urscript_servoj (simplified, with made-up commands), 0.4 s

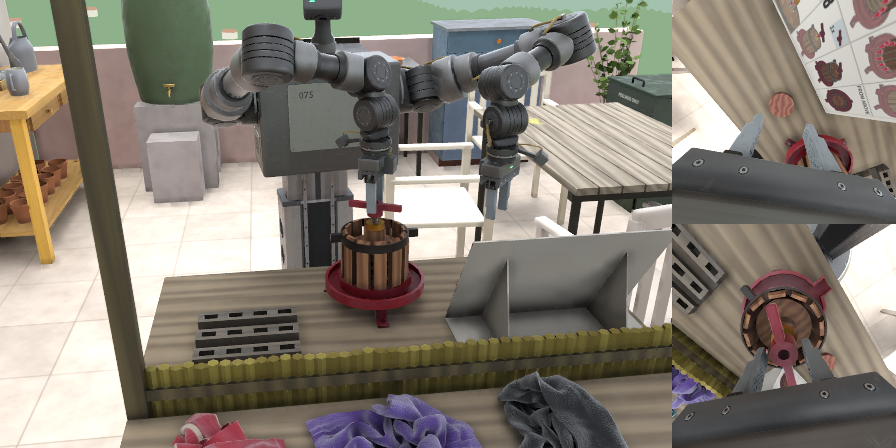R joints 117 -7 -97 113 -69 20 155, 361 44 250, 0 0 -100, -84 54 0, 48. L joints 125 47 -123 129 -70 14 28, 418 316 228, 0 0 -100, 64 -77 0, 56. Torso joints 748. Base. Camera 1662 -349 802, -89 21 -41, 23 97 -2
right: servoj([2.0349, -0.1170, -1.6997, 1.9760, -1.2120, 0.3471, 2.7010])
right: rq_move(145)
left: servoj([2.1824, 0.8118, -2.1514, 2.2589, -1.2240, 0.2479, 0.4919])
left: rq_move(126)
set_torso([0.748])
set_base([0.000, 0.000, 0.0000])

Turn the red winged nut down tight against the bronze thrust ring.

right: servoj([2.0608, -0.1062, -1.6754, 1.9720, -1.2247, 0.3824, 2.6929])
right: rq_move(238)
set_base([0.000, 0.000, 0.0004])
